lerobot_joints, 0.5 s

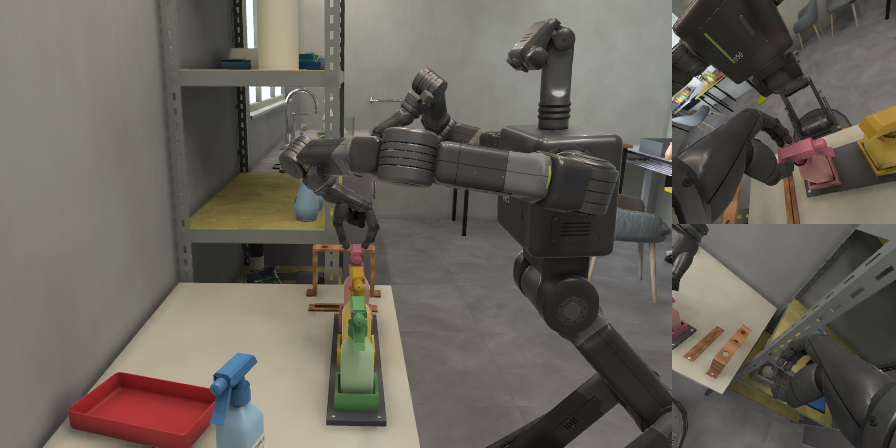R joints 93 68 -49 136 86 -104 63, 343 -258 339, 0 1 -100, 100 0 0, 27, tips 15 26 125, 24 68 125, 7 68 125, -10 40 66, -22 39 59. L joints 103 12 -105 65 140 -105 -115, 426 52 207, -8 5 -100, 98 17 -7, 26, tips 10 -25 124, 24 -64 125, 7 -68 126, -10 -43 56, -22 -42 51. Torso joints 291. Base. Camera 443 1217 564, 2 -96 -26, -100 -3 0
{"right_j1.pos": 93.3, "right_j2.pos": 68.5, "right_j3.pos": -48.6, "right_j4.pos": 135.9, "right_j5.pos": 86.2, "right_j6.pos": -103.8, "right_j7.pos": 62.6, "right_grip.pos": 28, "right_thumb_x.pos": 15.2, "right_thumb_y.pos": 26.0, "right_thumb_z.pos": 124.7, "right_index_x.pos": 23.7, "right_index_y.pos": 67.8, "right_index_z.pos": 125.1, "right_middle_x.pos": 6.5, "right_middle_y.pos": 67.8, "right_middle_z.pos": 125.2, "right_ring_x.pos": -9.7, "right_ring_y.pos": 40.3, "right_ring_z.pos": 65.6, "right_little_x.pos": -21.6, "right_little_y.pos": 39.5, "right_little_z.pos": 59.3, "left_j1.pos": 103.1, "left_j2.pos": 11.6, "left_j3.pos": -105.0, "left_j4.pos": 65.3, "left_j5.pos": 139.7, "left_j6.pos": -105.2, "left_j7.pos": -114.8, "left_grip.pos": 27, "left_thumb_x.pos": 10.2, "left_thumb_y.pos": -25.4, "left_thumb_z.pos": 123.9, "left_index_x.pos": 24.4, "left_index_y.pos": -64.2, "left_index_z.pos": 125.3, "left_middle_x.pos": 7.3, "left_middle_y.pos": -67.7, "left_middle_z.pos": 125.8, "left_ring_x.pos": -9.9, "left_ring_y.pos": -43.0, "left_ring_z.pos": 56.0, "left_little_x.pos": -22.0, "left_little_y.pos": -42.2, "left_little_z.pos": 50.9, "t1.pos": 290.9, "forward.pos": 0.0, "left.pos": 0.0, "turn_left.pos": 0.0}

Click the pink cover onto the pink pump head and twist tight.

{"right_j1.pos": 93.1, "right_j2.pos": 68.4, "right_j3.pos": -48.7, "right_j4.pos": 136.2, "right_j5.pos": 86.0, "right_j6.pos": -103.8, "right_j7.pos": 62.9, "right_grip.pos": 28, "right_thumb_x.pos": 15.2, "right_thumb_y.pos": 26.4, "right_thumb_z.pos": 124.6, "right_index_x.pos": 23.4, "right_index_y.pos": 67.9, "right_index_z.pos": 125.9, "right_middle_x.pos": 6.4, "right_middle_y.pos": 68.3, "right_middle_z.pos": 125.1, "right_ring_x.pos": -9.7, "right_ring_y.pos": 40.3, "right_ring_z.pos": 65.7, "right_little_x.pos": -21.4, "right_little_y.pos": 39.4, "right_little_z.pos": 59.0, "left_j1.pos": 107.6, "left_j2.pos": 11.5, "left_j3.pos": -102.0, "left_j4.pos": 63.6, "left_j5.pos": 142.9, "left_j6.pos": -110.8, "left_j7.pos": -112.1, "left_grip.pos": 78, "left_thumb_x.pos": 14.2, "left_thumb_y.pos": 0.4, "left_thumb_z.pos": 124.0, "left_index_x.pos": 24.2, "left_index_y.pos": -92.9, "left_index_z.pos": 125.5, "left_middle_x.pos": 6.0, "left_middle_y.pos": -92.8, "left_middle_z.pos": 125.6, "left_ring_x.pos": -9.8, "left_ring_y.pos": -40.4, "left_ring_z.pos": 63.0, "left_little_x.pos": -21.5, "left_little_y.pos": -39.1, "left_little_z.pos": 55.7, "t1.pos": 292.7, "forward.pos": 0.1, "left.pos": 0.1, "turn_left.pos": 0.0}
